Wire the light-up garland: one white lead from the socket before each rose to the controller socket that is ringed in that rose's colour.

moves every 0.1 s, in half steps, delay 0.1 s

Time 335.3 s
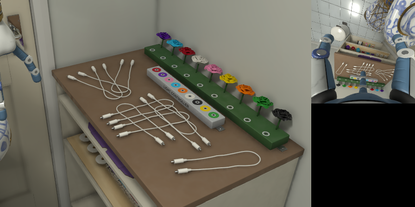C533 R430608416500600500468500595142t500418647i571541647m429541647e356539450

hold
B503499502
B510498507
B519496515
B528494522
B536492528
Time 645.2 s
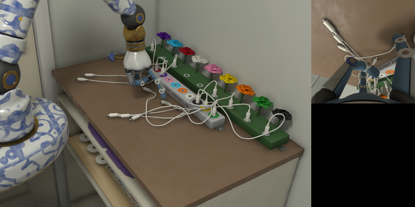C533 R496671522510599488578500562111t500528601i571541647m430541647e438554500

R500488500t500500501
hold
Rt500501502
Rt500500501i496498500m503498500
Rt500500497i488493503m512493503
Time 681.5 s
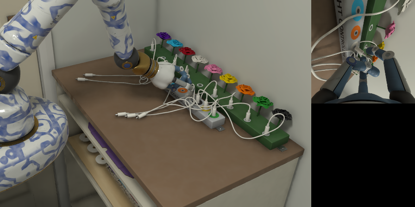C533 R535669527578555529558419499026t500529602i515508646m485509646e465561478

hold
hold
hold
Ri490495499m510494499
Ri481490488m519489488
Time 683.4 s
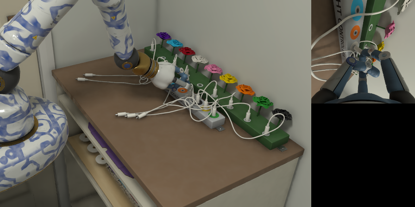C533 R535669527578555529558418498012t500528601i507501642m494502642e465562478

R500516500
R500518500
R499520502
R499522502i479492485m519491486
Rm519490486
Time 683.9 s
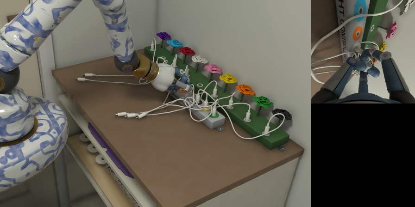C533 R536670527579554529557418498014t500528601i508503643m494505643e467563479

Rt500500501
Rm518489486
hold
Ri494498494m502499497
Ri509505499m491505499
Rt500500499i510505499m490504499
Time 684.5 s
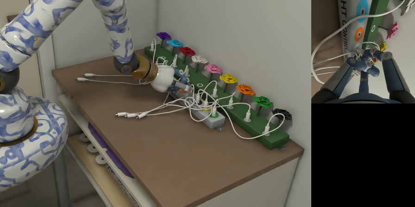C533 R535671527579554529557418498016t500528602i509506644m495508643e467564479

Ri510504498m489503498
Ri507503500m487504501
Ri500500503m496500504
Ri496498503m503497503
Rt500500501i495497503m506495503
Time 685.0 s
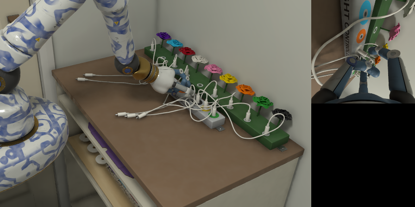C533 R535673527578555529558419499034t500528601i520511643m480513642e468565479

Ri497498502m504497502
hold
hold
hold
R493492499
R487482497
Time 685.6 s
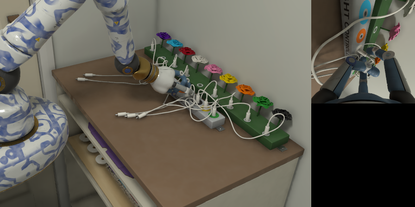C533 R535673527578555529558419499026t500529602i515509646m485509646e468564479

R481474498
R480470496500500503500
R481468498495500516500
R481466498490500528500
R480472502492498529500
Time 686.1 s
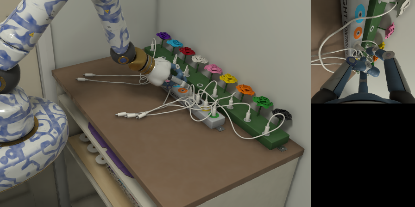C533 R531667526576559528562421499026t500528602i515509646m485509646e461558478

R482480506495498525500
R484486507498498522500
R482488506498498519500
R482488503498498519500
R483492505499498520500
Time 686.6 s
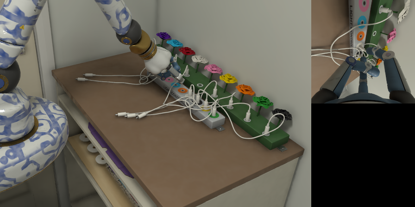C533 R526662528560575526577437504026t500529602i515508646m485509646e449550479

R484492507499498520500
R469486519504494527500e436500572
R440480536511490540500
R419486545517490549500
R413496548518490551500
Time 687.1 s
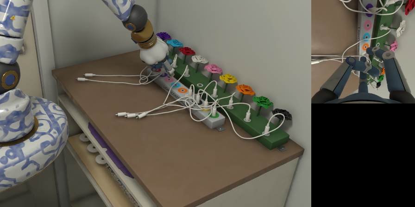C533 R515658534536587534592460506026t500529602i515508646m485509646e436549492

R413504553513492547500
R411506556506492543500
R410508561496492543500
R411506559486494540500e492520548
R411508562474494538500e488530562
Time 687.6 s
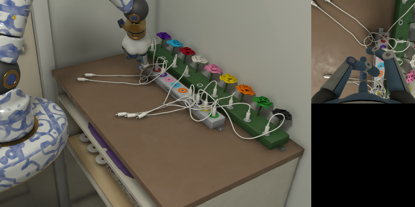C533 R493659548501591542599495510026t500529602i515508646m485509646e435550495

R412508565464492538500e489542574
R414514562457492540500
R414524559456492544500
R418542550460490553500
R429562537467490560500
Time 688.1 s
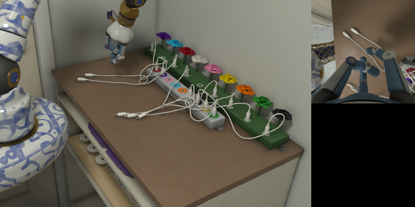C533 R467663565461592508592538510026t500528602i515508646m485509646e434563515

R446568526476494558500
R464560512488498547500
R480540502496500530500
hold
R500504500502502504500
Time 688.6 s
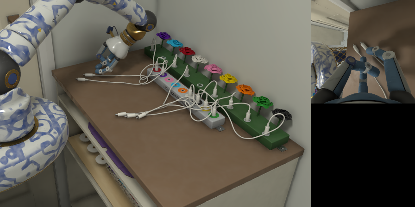C533 R455676569429570493570572505026t500529602i515508646m485509646e448588528

hold
R501500498
R494498498
R483498499
R473500499500502500500
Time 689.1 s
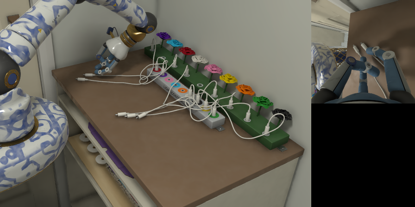C533 R455676569428569494569572505026t500529602i515508646m485509646e448588528

R470506499500504500500
R477514500
R490526500
R500530500e499516507
R503524500e501516508
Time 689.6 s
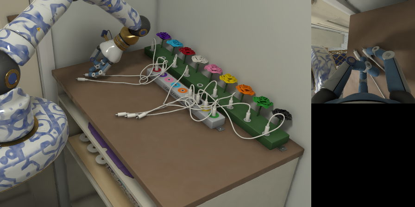C533 R449680569428569495569572504026t500528602i515508646m485509646e446587528

R501514498e498510506
Ri500501501m500501501
Ri499505502m499504503
R497504500i499508503m498507504
Ri499511503m497510504
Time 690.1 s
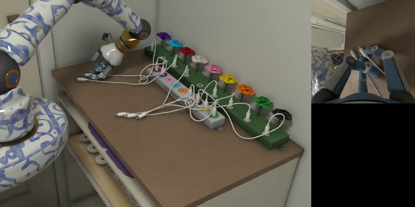C533 R450682569428569495569572504024t500529602i515506646m486506646e446589529

R497506500500500500500i481495492m519493490
Ri479493488m521493488
Ri483494490m518494489
Ri485499491m516498491
Ri485500493m516500492
